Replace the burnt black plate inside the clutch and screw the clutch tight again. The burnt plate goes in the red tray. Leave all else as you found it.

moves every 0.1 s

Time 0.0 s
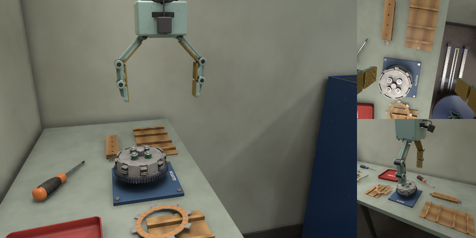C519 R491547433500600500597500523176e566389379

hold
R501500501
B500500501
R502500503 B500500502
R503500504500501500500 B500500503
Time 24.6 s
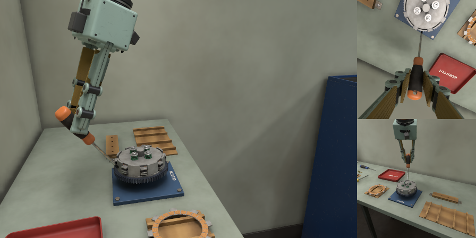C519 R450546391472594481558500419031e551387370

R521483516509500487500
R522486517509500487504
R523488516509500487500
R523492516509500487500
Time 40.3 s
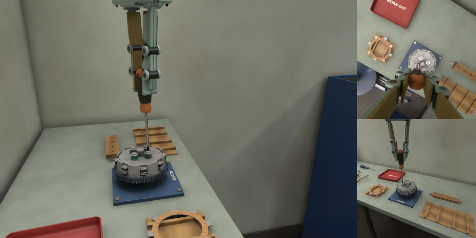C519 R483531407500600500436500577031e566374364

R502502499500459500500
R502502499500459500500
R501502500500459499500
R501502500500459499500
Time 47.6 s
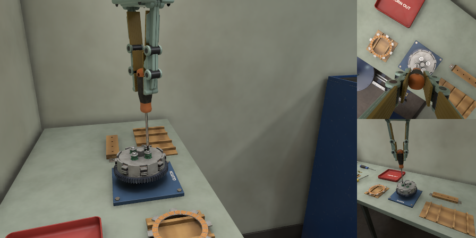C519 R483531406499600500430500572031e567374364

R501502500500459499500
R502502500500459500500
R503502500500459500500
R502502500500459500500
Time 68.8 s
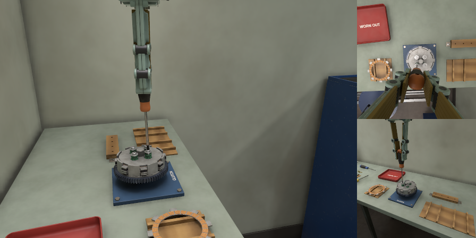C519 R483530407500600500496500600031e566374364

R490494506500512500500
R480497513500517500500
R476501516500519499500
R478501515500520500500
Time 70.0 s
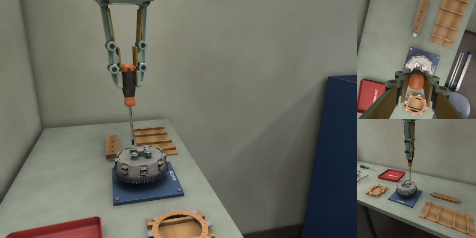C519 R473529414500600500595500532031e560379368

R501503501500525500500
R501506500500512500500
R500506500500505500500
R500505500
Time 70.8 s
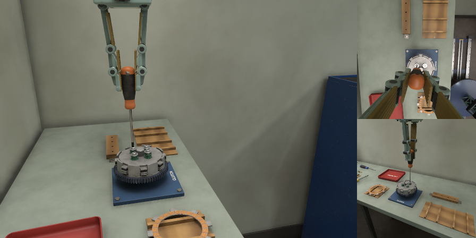C519 R473531415500600500599500517031e559380369

R499503498500460500500
R499503498500459500500
R500503498500459500500
R500503499500459500500
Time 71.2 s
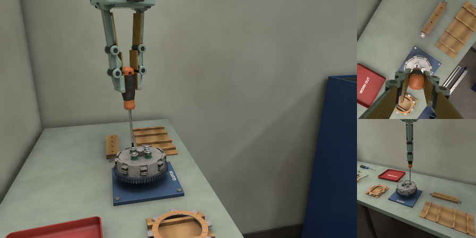C519 R472531414500600501572500569031e559380368

R500503499499459500500
R501503499500459500500
R501503498500460500500
R501503498500460500500
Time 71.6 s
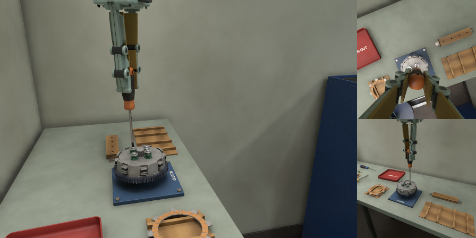C519 R472531413499600500520500598031e559380368

R500503499500459499500
R501503499500459499500
R502503499500459500500
R502503499500459500500
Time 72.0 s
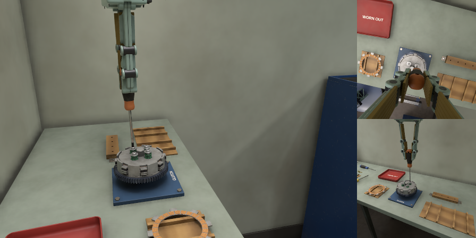C519 R473531413500600500460500592031e559380368

R502503499500459500500
R501503499500459499500
R502503500500460499500
R501503500500460499500
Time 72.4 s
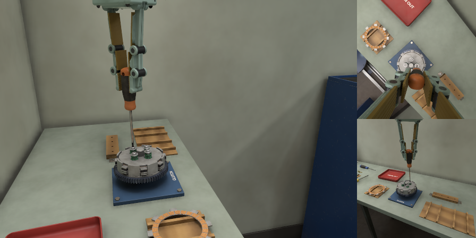C519 R473531413500600500415500553031e560379368

R502503500500459499500
R502503500500459500500
R502503501500459500500
R501503501500460499500
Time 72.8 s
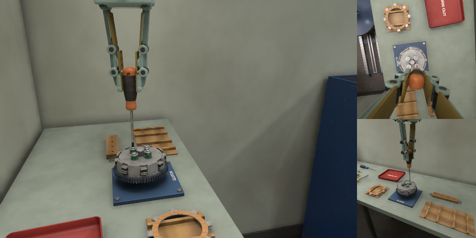C519 R474531413499600500400499495031e560379368

R500503501500459499500
R501503501501459500500
R502503501500459500500
R501502501500463500500
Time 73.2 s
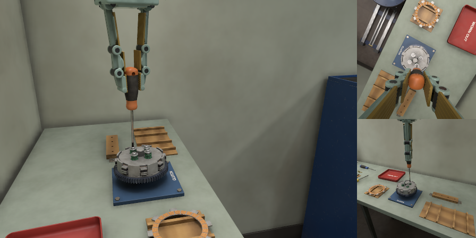C519 R474531413500600500421500439031e560379368

R500498501500479499500
R500495500500499499500
R500494499500520500500
R499497499500534500500
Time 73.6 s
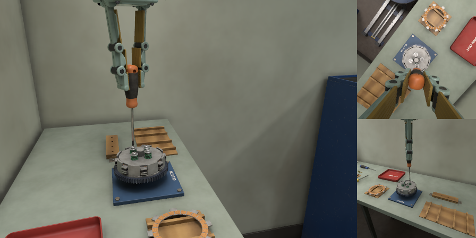C519 R474530413500600500424500435031e561379368

R499500499500540500500
R499501499500541500500
R500500499500541500500
R499499499500541500500
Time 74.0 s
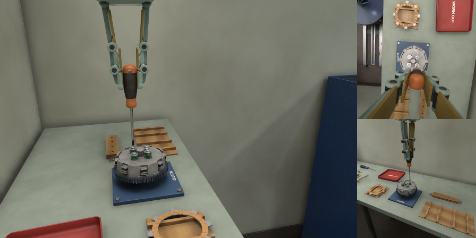C519 R474530413500600500400500491031e560379368

R499499499500541500500
R499500499500541500500
R499500500500541500500
R498500500500541500500
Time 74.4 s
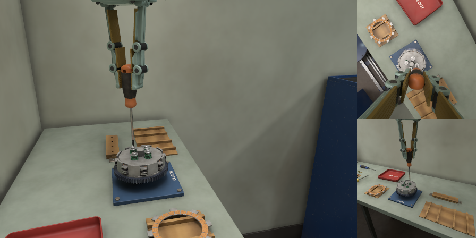C519 R473530413500600500414500551031e560379368

R498500500499541500500
R499500500500541500500
R499500501500541500500
R499499501500541500500
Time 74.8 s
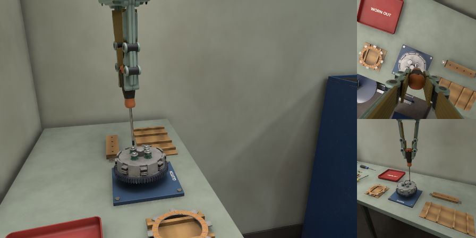C519 R473530413500600500460500592031e560379368

R499500501500542500500
R499500501500542500500
R499499502500541500500
R500499502500541500500
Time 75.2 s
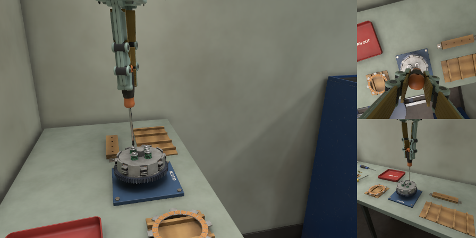C519 R472530413500600500522500598031e559380368

R500500501500541500500
R500500501500541500500
R500500501500541500500
R500500502500541500500
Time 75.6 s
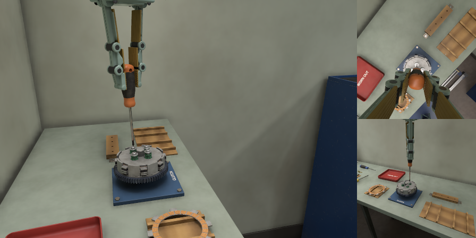C519 R472530414500600500575500567031e559380368

R500500502500541500500
R501499501500541500500
R501499500500541501500
R501499500500541501500
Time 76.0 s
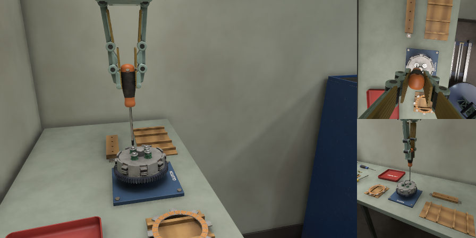C519 R473530414500600500599500510031e560380369

R501500501500541500500
R502500501500541499500
R502500500500542499500
R501500500500539500500
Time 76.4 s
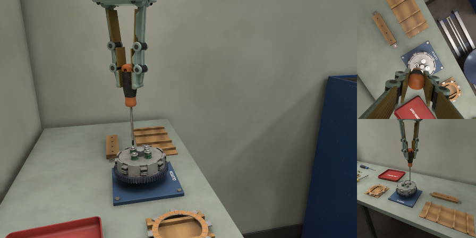C519 R473530415500600500587500450031e560379369

R501502500500527500500
R501504500500513500500
R500505500500505500500
R500504499
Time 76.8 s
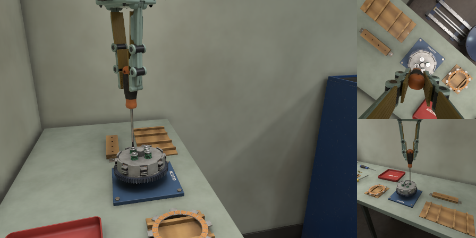C519 R474531415500600500570500429031e560380369

hold
R500502500
R500502500
hold
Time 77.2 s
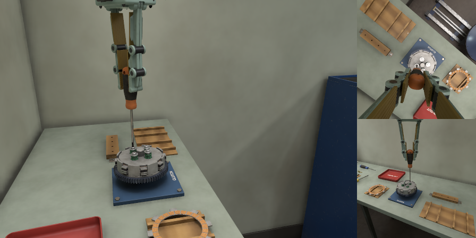C519 R473531415500600500570500429031e559380369

R500502500500497500500
R500502500500483500500
R499502500500468500500
R499502500500460500500
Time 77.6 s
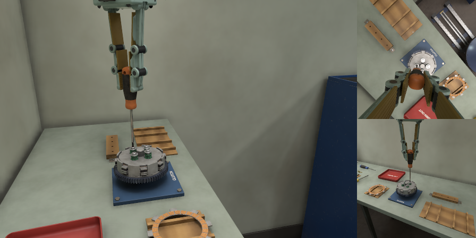C519 R473531415500600500585500448031e559380369

R499502500500459500500
R499502499500459500500
R499502499500459500500
R499502499500459500500
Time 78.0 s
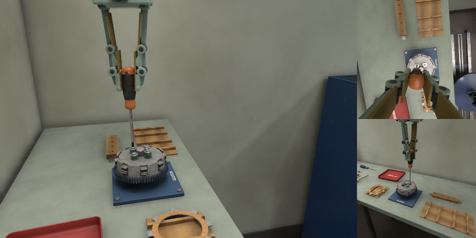C519 R473531414500600501600500506031e559380369

R499502499500459500500
R500502499500459500500
R499502498500459500500
R499502499500459500500
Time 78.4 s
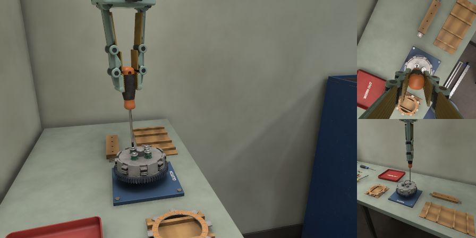C519 R472531414500600501579500562031e559380368

R500502499500459500500
R500502499499459500500
R501502498500459500500
R501502498500459500500
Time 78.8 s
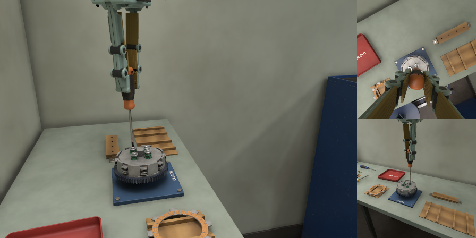C519 R472531414500600500529500596031e559380368

R501502498500459500500
R500502499499459499500
R500502499500459499500
R501502499500459499500
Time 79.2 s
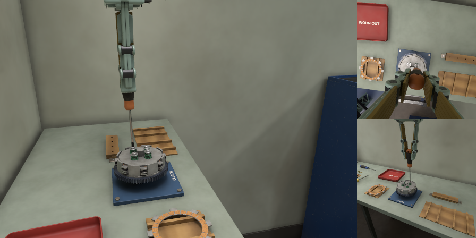C519 R472531413500600500469500595031e559380368

R502502499500458500500
R502502500500459500500
R502502500500459500500
R501502500500459499500
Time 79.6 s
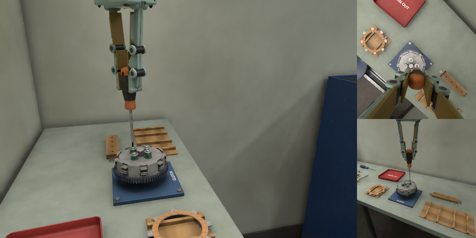C519 R473531413499600500420499560031e560379368

R501502500500460499500
R501502500500459499500
R502502501500459500500
R501502501500459499500
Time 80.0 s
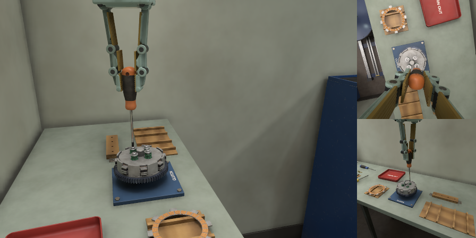C519 R474531413500600500400500504031e560379368

R501502501500459499500
R501502501500459500500
R501502501500459500500
R501502501500459500500
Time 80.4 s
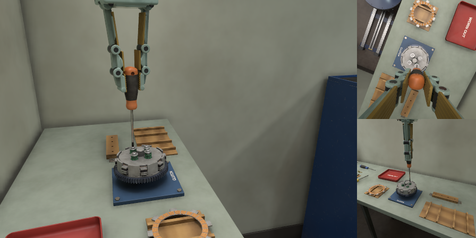C519 R474531413500600500416500445031e560379368

R500500501500470499500
R500496500500489500500
R500494500500510500500
R500495499500528500500
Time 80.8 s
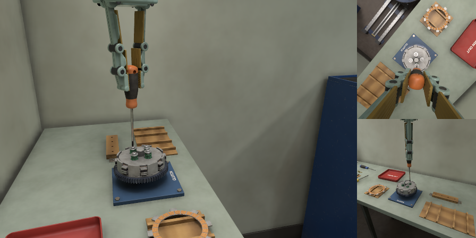C519 R474530413500600500428500431031e561379368

R499499499500538500500
R499500499500541500500
R500499499500541500500
R499500499500541500500
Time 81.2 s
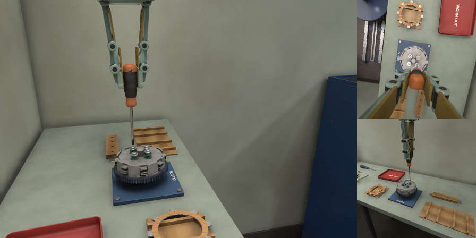C519 R474529413500600500401500483031e561379368

R499500499500541500500
R499500500500541500500
R499500500500541500500
R498500500499541500500
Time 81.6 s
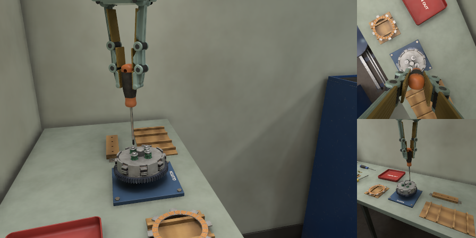C519 R473529413500600500410500544031e560379368

R498500500500541500500
R499500500500541500500
R499500500500541500500
R499499501500541500500
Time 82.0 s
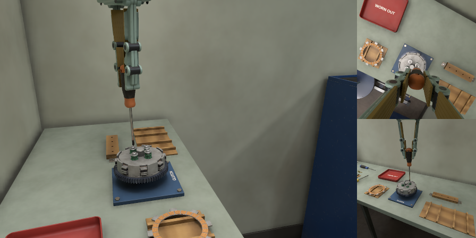C519 R473530413500600500453500588031e560379368

R499499501500541500500
R499500501500542500500
R499500501500541500500
R499500502500541500500
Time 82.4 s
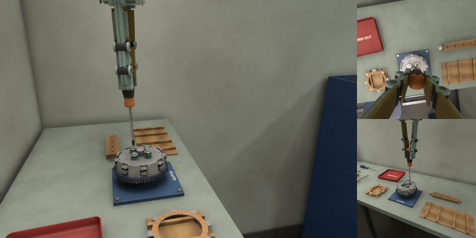C519 R472530413500600500514500599031e560380368

R500499502500541500500
R500500502500541501500
R500499501500542501500
R500499501500541500500
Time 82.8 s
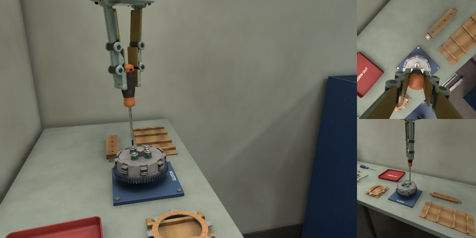C519 R472529414499600500569501572031e560379368

R501500501500541499500
R501501501500541500500
R501500501500541500500
R501499501500541500500
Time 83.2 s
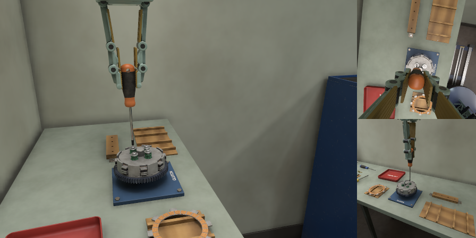C519 R473530414500600500598500518031e560379369

R501500501500541500500
R501500500500541500500
R501499500500541500500
R501499500500541500500
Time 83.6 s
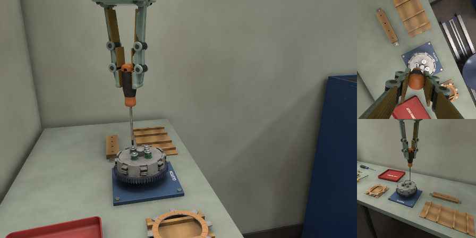C519 R473529415500600500590500457031e560379369

R501501500500533500500
R501504500500520500500
R501505500500509500500
R500504500
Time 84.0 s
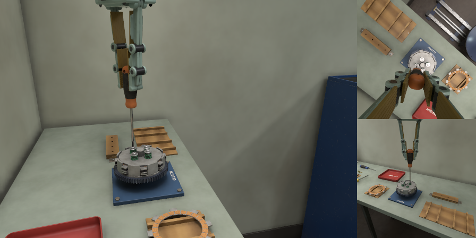C519 R473531415500600500571500429031e560380369

R500503500
hold
hold
R500502500500483500500
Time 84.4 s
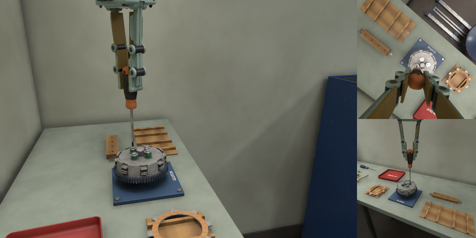C519 R473531415500600500570500429031e560380369

R499502500500466500500
R499502499500460500500
R499502499500459500500
R499502499500459500500
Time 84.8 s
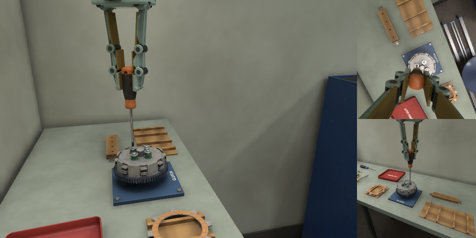C519 R473531415500600500597500476031e559380369

R499502499500459500500
R499502499500459500500
R499502499500459500500
R499502499499459500500
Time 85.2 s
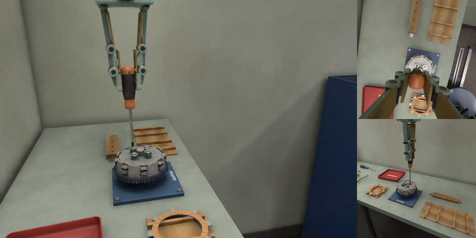C519 R472531414500600501594500535031e559380369

R500502499499458500500
R500502498500458500500
R500502498500459500500
R500502498500459499500
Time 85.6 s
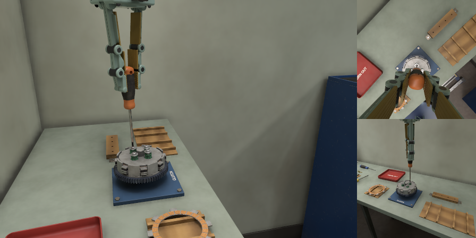C519 R472531414500600501556500583031e559380368

R500502499499459500500
R501502498499459500500
R501502498500459500500
R501502498500459499500
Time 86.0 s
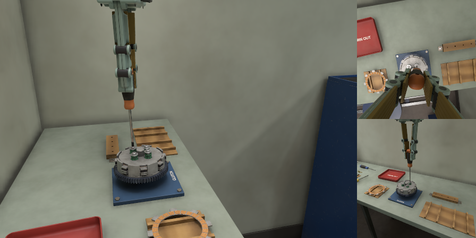C519 R472531413500600500499500600031e559380368

R501502499500459499500
R502502500499459499500
R502502499499459500500
R502502499500459500500
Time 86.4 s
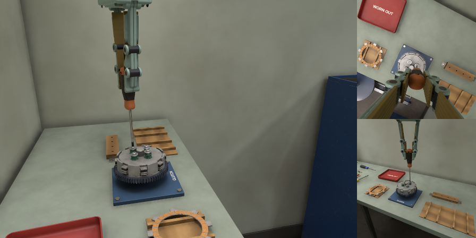C519 R473531413499600500442500581031e560379368

R501502499501459499500
R501502500500459499500
R502502501500459499500
R502502501500459500500
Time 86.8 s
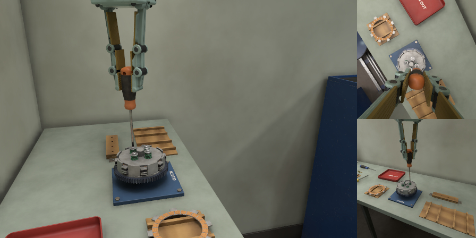C519 R473531413500600500406500533031e560379368

R502502500500459500500
R501502501501459499500
R501502501501459499500
R501502501500459500500
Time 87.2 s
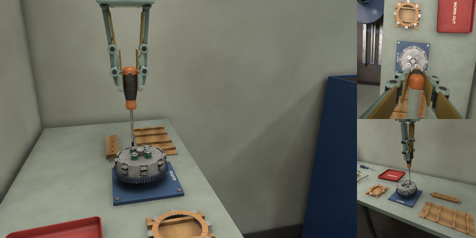C519 R474531413500600500404500474031e560379368

R501502501500459500500
R501502501500459500500
R500500501501469499500
R500496501500488500500
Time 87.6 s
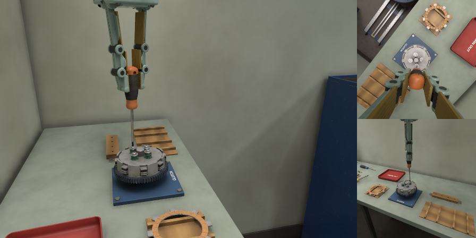C519 R474531413500600500432500427031e560379368

R500494500500510500500
R500495499500528500500
R499499498500538500500
R499500499500541500500
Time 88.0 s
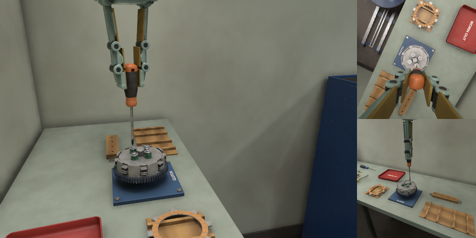C519 R474529413500600500411500454031e561379368

R499500499500541500500
R499500499500541500500
R499500499500541500500
R499499499500541500500
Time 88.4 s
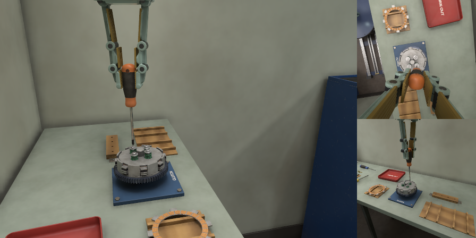C519 R474529413500600500401500514031e561379367

R499500500500541500500
R499500500499541500500
R499500500499541500500
R499500501500542500500
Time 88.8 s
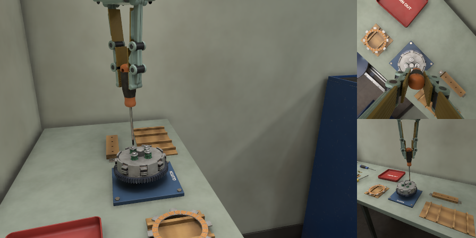C519 R473529413500600499428500570031e560379368

R498500501500541500500
R498500501500541500500
R499500501500541500500
R499499501500541500500
